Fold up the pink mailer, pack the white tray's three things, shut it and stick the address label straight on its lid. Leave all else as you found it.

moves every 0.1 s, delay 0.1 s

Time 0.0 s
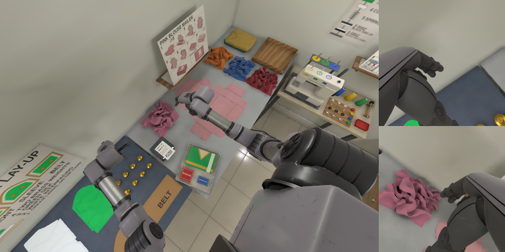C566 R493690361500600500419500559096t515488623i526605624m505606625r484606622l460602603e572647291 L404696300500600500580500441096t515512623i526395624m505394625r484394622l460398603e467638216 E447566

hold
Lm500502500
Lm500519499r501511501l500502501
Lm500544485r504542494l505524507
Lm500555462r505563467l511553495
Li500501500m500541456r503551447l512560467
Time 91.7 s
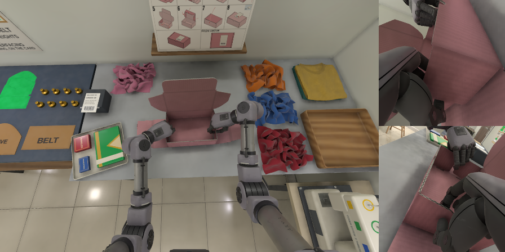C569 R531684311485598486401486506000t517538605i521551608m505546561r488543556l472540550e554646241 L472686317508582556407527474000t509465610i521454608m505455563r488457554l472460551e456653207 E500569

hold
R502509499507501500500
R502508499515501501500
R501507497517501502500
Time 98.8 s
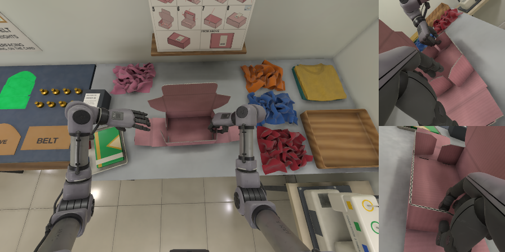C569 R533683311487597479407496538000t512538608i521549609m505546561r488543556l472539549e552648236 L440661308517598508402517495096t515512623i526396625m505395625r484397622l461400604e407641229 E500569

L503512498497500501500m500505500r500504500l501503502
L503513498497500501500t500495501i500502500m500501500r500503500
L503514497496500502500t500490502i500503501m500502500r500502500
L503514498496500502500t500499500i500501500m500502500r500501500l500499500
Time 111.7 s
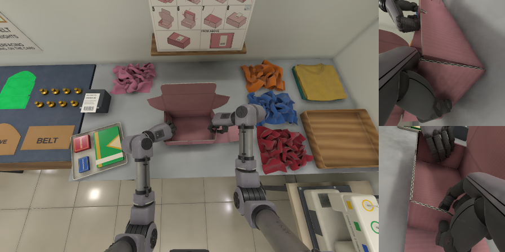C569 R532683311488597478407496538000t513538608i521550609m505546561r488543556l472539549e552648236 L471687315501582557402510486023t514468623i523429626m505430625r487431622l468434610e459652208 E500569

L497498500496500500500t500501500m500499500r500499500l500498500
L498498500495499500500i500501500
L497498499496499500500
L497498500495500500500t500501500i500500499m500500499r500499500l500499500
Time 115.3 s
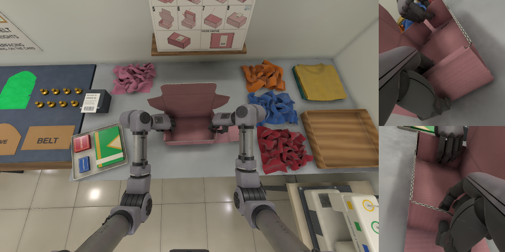C569 R532683311488597478407496538000t513538608i521549609m505546561r488543556l472539549e552648236 L470688316504599514402507482017t515463623i522432624m505429624r487427621l467427609e454650228 E500569

L502500495519500501500l499502500
L502501495519500501500
L503502496519499502500
L503501496519499502500i499511497r500502500l500502500
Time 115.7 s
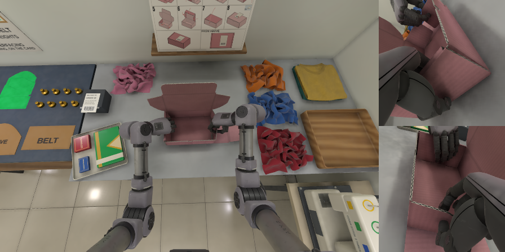C569 R532683311487597478407496538000t513538608i521549609m505546561r488543556l472539549e552648236 L470687315502592539402509485017t515463623i522432624m505430625r487429621l467429609e457652216 E500569

L503501496520500501500
L502501496515501500500t504475489
L502501497508500500500r500503500l500502500
hold
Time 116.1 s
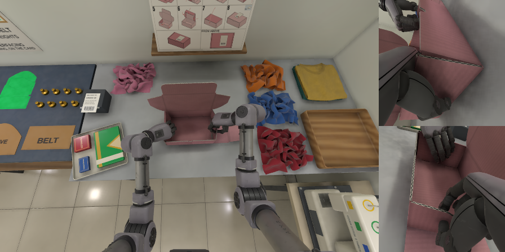C569 R532683311487597478407496538000t513538608i521549609m505546561r488543556l472539549e553648236 L470687315501581559401511487017t514463623i522432624m505431625r487430621l467431609e458652207 E500569

Ll500502500
Lr500503499
L502500499499500500500t502487495i500505499m500502499r500502500
L501499499498500500500t500499500i500501500m500500501r500499500l500499500
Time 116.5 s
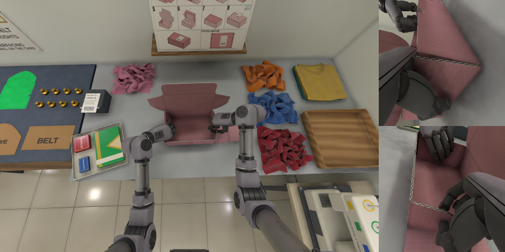C569 R532683311487597478407496538000t513538608i521549609m505546561r488543556l472539549e552648236 L470687315500581559401511486017t514464623i522432624m505431624r487431621l468432609e459652207 E500569

L501498500497500500500t500501500i500499500m500499500
L500498500496500500500l500498500
L499498500496500500500t500500499i500499500m500498500r500498500l500498500
L498498499496499500500i500499500
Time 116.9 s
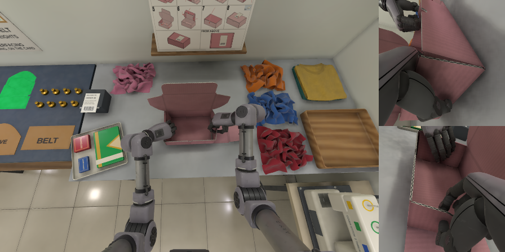C569 R532683311487597478407496538000t513538608i521550609m505546561r488543556l472539549e552648236 L470686315501584555402510486022t514467624i523430625m505429625r487430621l467431609e459652209 E500569

L498498499496499500500m500499500
L498498499496500501500
L497499500493500500500t500501500i500498500m500498500r500498500l500498500
L498501501487500499500m500497499
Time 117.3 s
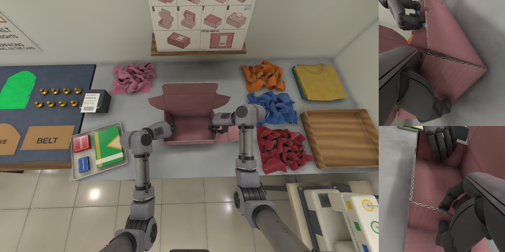C569 R532683311487597478407496538000t513538608i521550609m505546561r488543556l472539549e552647236 L470686315500587549402509485024t514466623i523428625m505427625r487428622l467430609e458652213 E500569

L498502502482500498500r500498500
L498502503480500498500
L498503502480500498500m500501500
L498504502480500498500
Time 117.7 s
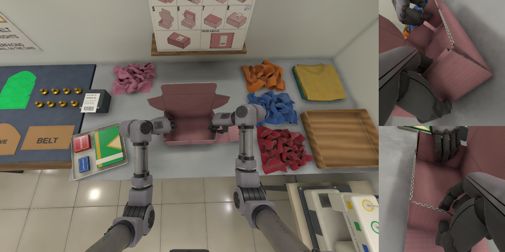C569 R532683311488597478407496537000t513538608i521549609m505546561r488543556l472539549e552648236 L470687316503597523402507483026t514467623i523426625m505425624r487425622l467428609e455650225 E500569

L498503501484500499500m500502500
Li500502499r500501500
Lm500502500
Li500503500
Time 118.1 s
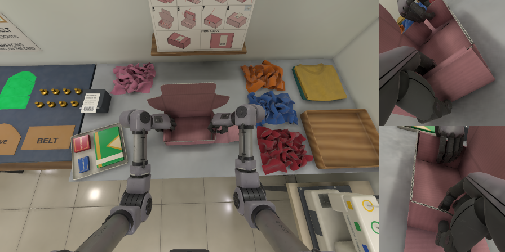C569 R532683311488597478407497537000t513538608i521549609m505546561r488543556l472539549e552648236 L470687316504599510402506482025t514468623i523429624m505427624r487426622l466427609e453649231 E500569

L499502498t501502501i500500501m500498501r500499500l500501500
Lt501500501i500501501r500499500l500499500
Li500497501r500499500l500499500
Ll500501500
Lt500498500l500501500
Lt500498500l500501500
Lt500498500
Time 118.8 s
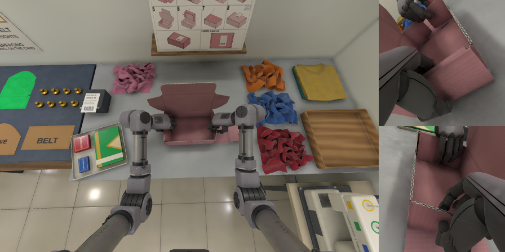C569 R532683311488597478407497537000t513538608i521549609m505546561r488543556l472539549e552648236 L470688316504599510402506482026t515466624i523426625m505425625r487424622l466426609e454649231 E500569

Lt500498500
Lt500498500
Lt500498500
Lt500497499i500503500m500501500
Lt502485494i499510498m500504499r500502500
Lt503475488i499515496m500508498r500504499l500502500
Lt503474488i499514496
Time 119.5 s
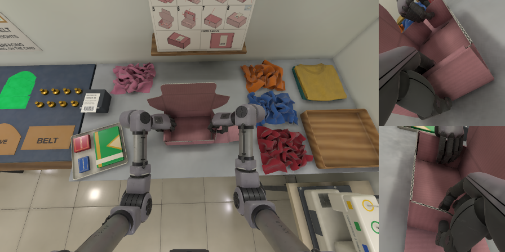C569 R532683311488597478407497538000t513538608i521549609m505546561r488543556l472539549e552648236 L470688316504599510402506482020t515463623i523429625m505426625r487425621l466426609e454649231 E500569

Li499514496m500507498r500504499
Li499513497l500503500
L501501499t504476489l500503500
Lm500505499r500503500l500503500
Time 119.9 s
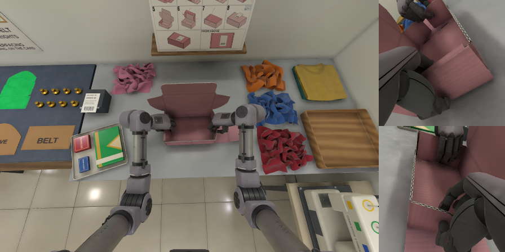C569 R532683311488597478407496538000t513538608i521549609m505546561r488543556l472539549e552648236 L469688316504599510402506482016t515462623i522432624m505429624r487427621l466427609e454649231 E500569

Li499511497l500503500
L502500499
Lr500503500l500503500
Ll500502500
L502500498503500500500l500502500
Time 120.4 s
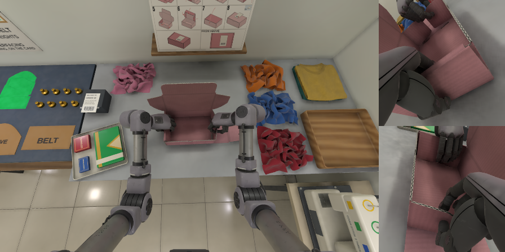C569 R532683311488597478407496538000t513538608i521549609m505546561r488543556l472539549e552648236 L470688316504599510402505482016t515462623i522432624m505429624r487428621l467427609e454649231 E500569

L502500497511500500500r500503500l500502500
L503501495517500500500l499502500
L503501495519500501500r500504499l499502500
L504501496519500501500m500503499l499502500
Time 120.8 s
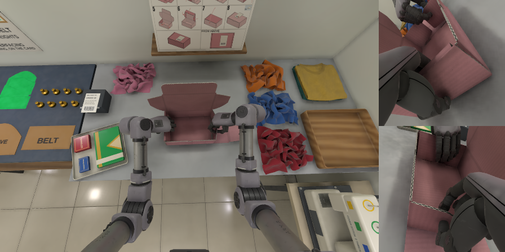C569 R532683311487597478407496538000t513538608i521549609m505546561r488543556l472539549e553648236 L470687316503595530402508484015t515461623i522433624m505430624r487429622l467429609e456651222 E500569

L504501496519500501500
L504501496519500501500l500502500
L504501496519500501500
L504501496515500500500l500502500
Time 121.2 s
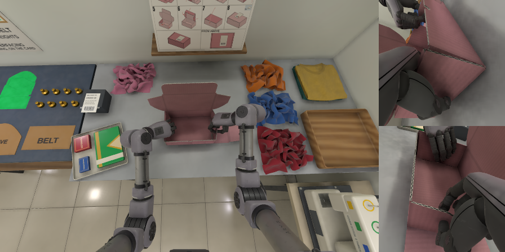C569 R532683311487597478407496538000t513538608i521549609m505546561r488543556l472539549e553648236 L470687315501584554401510486015t515462623i522433624m505431624r487430621l467431609e458652210 E500569

L503501497508500499500t504475488
Li500509498r500501500l500502500
L503500499m500501500l500501500
hold
L503499499501500500500t502487495i500504499
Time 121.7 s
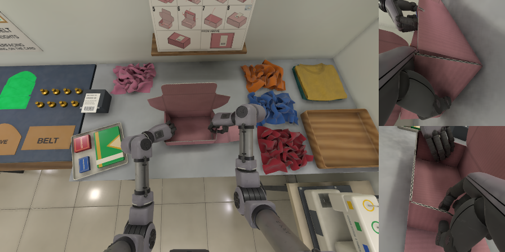C569 R532683311488597478407497538000t513538608i521549609m505546561r488543556l472539549e552648236 L470687315501581559401511486015t515462623i522433624m505431624r487431621l468432609e458652207 E500569

L502499499499500500500t500499500i500500499m500500499r500500499
L502498499498500500500t500501500i500499500m500499500r500499500l500499500
L501498499497500500500l500498500
L500498500497500500500t500499499i500499500m500498500r500498500
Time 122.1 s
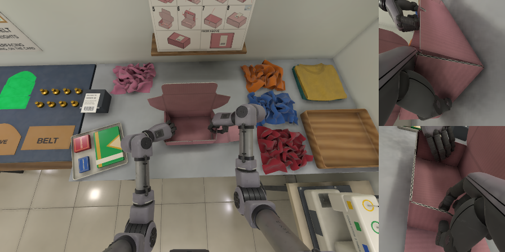C569 R532683311488597478407497538000t513538608i521549609m505546561r488543556l472539549e552647236 L470687315500583556401510486020t515466624i522432624m505430624r487430621l467431609e459652209 E500569

L498498500497500500500t500499499i500499500m500498500r500498500l500498500
L498498500496500500500i500499500r500499500l500499500
L498498500496499500500t501499499r500501500
L498499500492499500500t501501500i500498500m500498500r500499500l500498500
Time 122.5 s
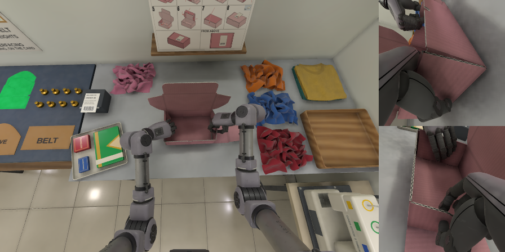C569 R533683311487597478407496538000t513538608i521549609m505546561r488543556l472539549e552647236 L470686315500586551402509485022t515466623i523430624m505428624r487429621l467430609e459652211 E500569

L498500501486500499500m500498500
L498502502482501498500t500501500
L498503502481500498500
L498503502480500498500
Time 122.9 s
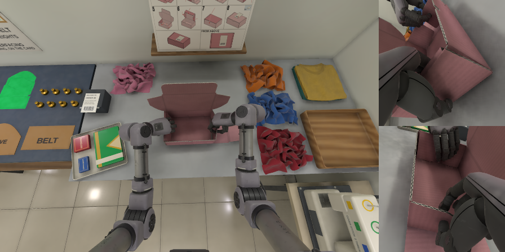C569 R532683311488597478407496537000t513538608i521549609m505546561r488543556l472539549e552648236 L470686316503595530402508483025t515467623i523428624m505426624r487427621l467428609e456651222 E500569

L498504502480500499500i500501500
L498503501484500499500
Li500502500m500501500
Li500502500l500501500
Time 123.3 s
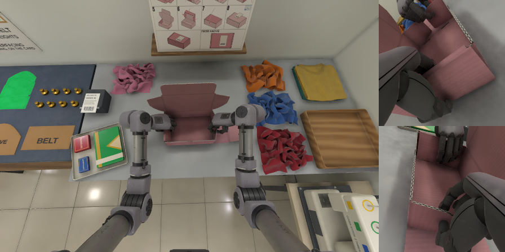C569 R532683311488597478407497537000t513538608i521549609m505546561r488543556l472539549e552648236 L470687316504599510402506482024t515467623i523429624m505427624r487427621l467427609e453649231 E500569

Li500503500m500502500r500502500
Lt500502501i500500501m500500501r500499501l500501500
Lt500501501i500502501m500502501r500498501l500500501
Li500498500m500503501l500499500
Lt500499501i500498500m500504501
Lt500498500m500499500l500498499
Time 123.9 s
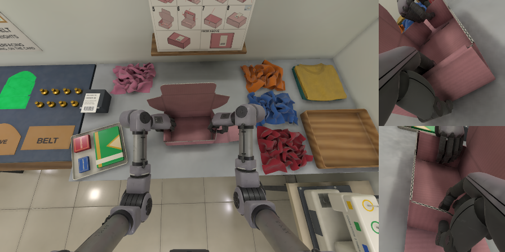C569 R532683311488597478407497537000t513538608i521549609m505546561r488543556l472539549e552647236 L470687316504599510402506482024t515468624i523429625m505429625r487425622l466427610e453649231 E500569

Lt500497500
Lt500496500
hold
Lt500499500
Lt501491496i500505499m500503499r500502500l500502500
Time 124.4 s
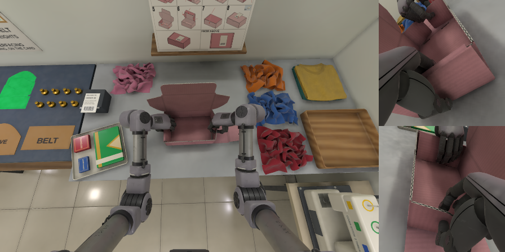C569 R532683311488597478407497537000t513538608i521549609m505546561r488543556l472539549e552647236 L470688316504599510402506482023t515465625i523428625m505427625r487425622l466425609e453649231 E500569

Lt502480492i499511498m500506499r500503499
Lt503472487i499516496m500509498r500504499l500503500
L500501499t503474488r500505499
Lt504474488
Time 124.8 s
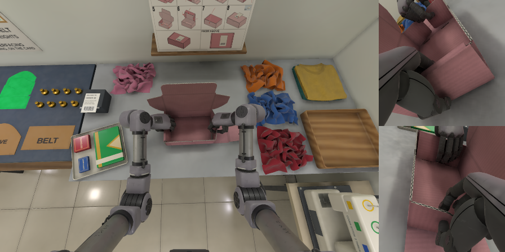C569 R532683311488597478407497537000t513538608i521549609m505546561r488543556l472539549e552647236 L469688316504599510402506482015t515461623i522433625m505430624r487428621l466427609e453649231 E500569

Ll500503500
L502500499r500503500l500503500
Ll500503500
Li499510497r500503500l500502500
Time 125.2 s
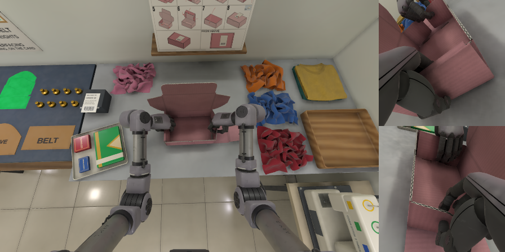C569 R532683311488597478407496538000t513538608i521549609m505546561r488543556l472539549e552647236 L469688316504599510402506482013t515461623i522434624m505432624r487429621l467429609e453649231 E500569

Ll499502500
Lr500503499l499502500
L503500498504500500500l499502500
L503500497511500500500l499502500
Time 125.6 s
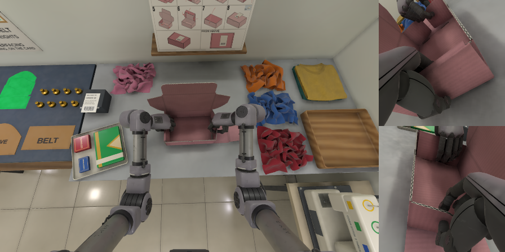C569 R532683311488597478407496538000t513538608i521549609m505546561r488543556l472539549e552648236 L469688316504599512402506482012t515461623i522435624m505432624r487430621l467429609e454649230 E500569

L504501496516500500500l499502500
L504501495519500500500r500502500l499502500
L504500495520500501500l499502500
L505501495519499501500r500502500l499502500
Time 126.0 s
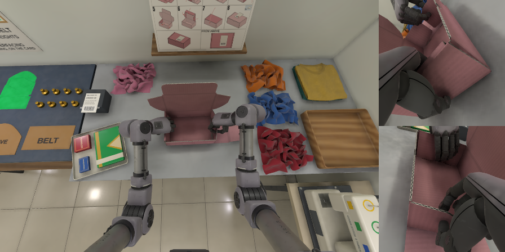C569 R532683311487597478407496538000t513538608i521549609m505546561r488543556l472539549e553647236 L469687316502593536402508484012t515461623i522435624m505433624r487431621l467430609e456652219 E500569

L505501496519500501500l498501500
L504501496520501500500i500508498r500502500l500501500
L504501496516500500500l500502500
Lm500502499r500502500
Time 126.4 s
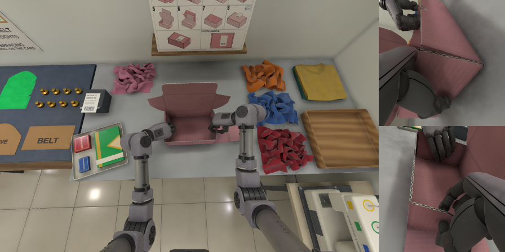C569 R532683311487597478407496538000t513538608i521549609m505546561r488543556l472539549e553647237 L470687315501582558401510486012t516462623i522436624m505434624r487432621l467431609e458652208 E500569

hold
Lt503474488r500502500l500501500
hold
Lt501486495i500504499m500501500r500501500
L503500499502501499500t500500499i500500501m500500501r500499500l500499500
L503500499501501499500t500501500i500499500m500499500
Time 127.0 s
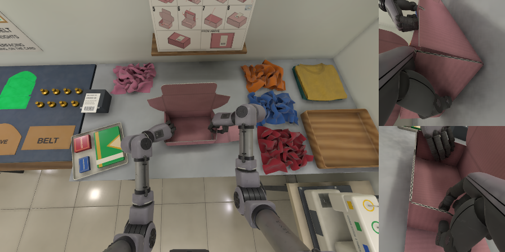C569 R532683311488597478407497537000t513538608i521549609m505546561r488543556l472539549e552647236 L470687315501581558401510486013t516463624i522436624m505434624r487433622l468433609e458652208 E500569

L502500499500500500500r500498500l500498500
L501500499499500500500t500499500i500498500m500498500
L501499499499500500500
L500500499t499501500i500500501m500501501r500504500l501503500
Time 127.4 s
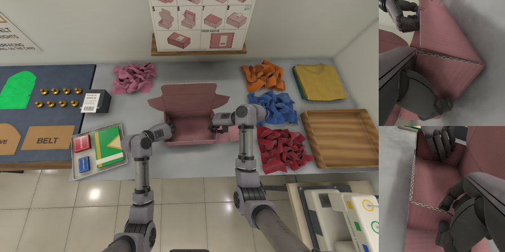C569 R532683311488597478407497537000t513538608i521549609m505546561r488543556l472539549e552647237 L470687315501582557401511487018t516466624i522434624m505432624r487431622l467431609e458652209 E500569

Lt499501500i500502501m500503501r500505500l501504500
L499501499501500500500l501504500
L499501498502500500500i500504500m500504500r500505500l501504500
L499501498i500505500m500504500r500505500l501504500
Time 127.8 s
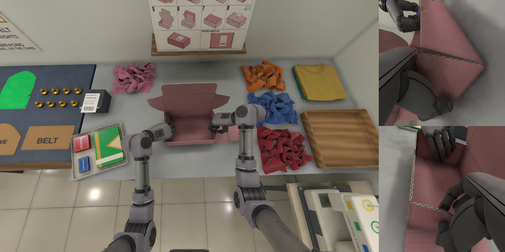C569 R532683311488597478407497537000t513538608i521549609m505546561r488543556l472539549e552647236 L470687315501582558401511487017t515468624i522436625m505435625r488436622l468435609e458652208 E500569

L500502498501500500500i500505500m500504500r500501500l501504500
L499502498502500500500i500505500m500504500r500499500l500499500
Li500499500m500505500
Lt501493498i500503498m500501499r500502499l500501500
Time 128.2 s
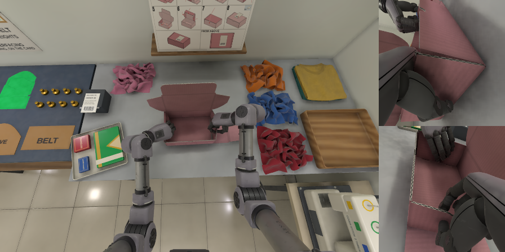C569 R532683311488597478407497537000t513538608i521549609m505546561r488543556l472539549e552647236 L471687315501580560401511487014t515469625i522440626m505438625r488437622l469437609e458652207 E500569

L499501498501500500500t502482494i499510496m500504498r500503499l500501500
Lt503472488i499516494m500507496r500504499
L499500498t503470487i499517494m500508496r500504499l500502500
hold
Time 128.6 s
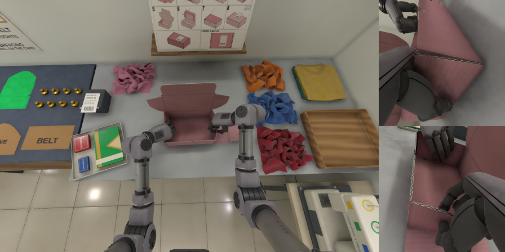C569 R532683311488597478407497537000t513538608i521549609m505546561r488543556l472539549e552647236 L470687315501580560401511487010t515466624i521441625m505439625r488438621l469437609e458652207 E500569

Lt504472488i499514494r500504499
Lt504475489i499511495m500505498l500503499
L500503497501500500500t503480492i499507497m500502499r500502499
L501506496502500500500t502483494i500505498m500501500l500502500
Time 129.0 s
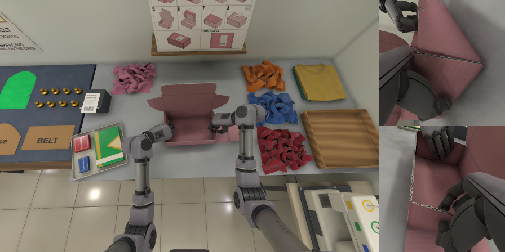C569 R532683311488597478407497537000t513538608i521549609m505546561r488543556l472539549e552648236 L470687315500580560401510487006t515465624i521444624m505442624r488440621l469438609e459652207 E500569

L501507495t502486495i500504499r500501500l500501500
L501509495t502487496i500503499m500501500l500501500
L501512494t502488496r500501500l500502500
L500514493502500500500i500504499m500500499l500501500
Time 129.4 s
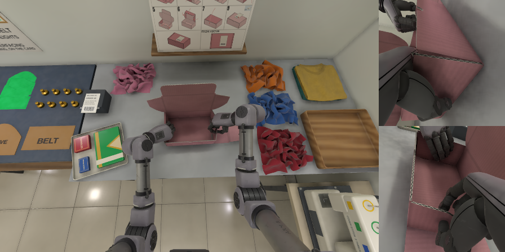C569 R532683311488597478407497537000t513538608i521549609m505546561r488543556l472539549e552648236 L470688315500580560401510486008t514465624i521444624m505441624r488440621l469438609e459652206 E500569

L500516492t502489497i500503499
L500517491t502490497m500501500
L499519490502501501500m500500501
L499521490
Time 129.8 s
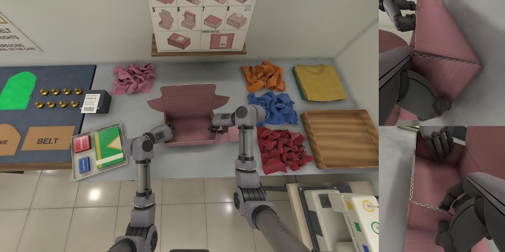C569 R532683311488597479407497537000t513538608i521549609m505546561r488543556l472539549e552648236 L470688315499580560402510485008t513465624i521444624m505441624r488439621l469438609e460652205 E500569

L499521490
L500522489t503491497
hold
L500522489i500503499
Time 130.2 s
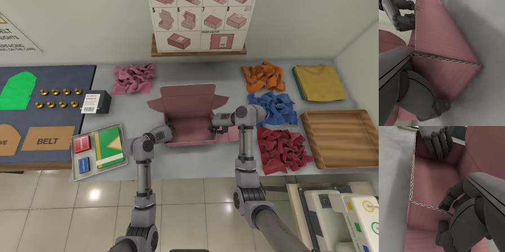C569 R532683311488597479407497537000t513538608i521549609m505546562r488543556l472539549e552648236 L470689314498581558402509484008t512465623i521443624m505440625r488439621l469438609e460652205 E500569

L500522490
hold
Lt504491498
hold
Lt504489497i500504499m500501499
R496509492 L500521492t505480492i499509496m500504498r500502499l500502500
R492508493 L499519493t506473488i499513495m500505497r500503499
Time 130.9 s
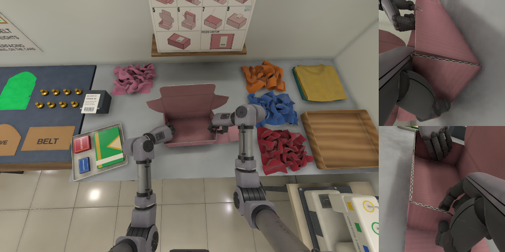C569 R532683312488597479407497537000t513538608i521549609m505546562r488543556l472539550e552648236 L470689314498582558402509484008t512465623i521444624m505441624r488440621l469438609e460652205 E500569

R488508493 L499517493t506473488m500505498
R486507493t504514492i499487490l500501501 L499515494t506472488m500505498l500503499
R489507494t502506498i499495497m500499500l500500501 L499514496
R494506496t501501500i500501501m500499500 L499512497r500503499
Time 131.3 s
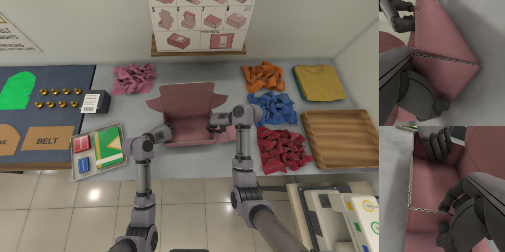C569 R529682312488597478407497537000t511536608i521548609m505547562r488543556l472539548e548647236 L470688314498582558402509484006t512464623i521444624m505442624r488440621l469439609e460652206 E500569

R497506497t502500500i500502501l500500501 L499510497505501500500l500501500
R497505498i500503501 L498509498
Rt502500499i500503500 L498507499
R498503499t502501499i500501500m500500501l500500501 L498506500
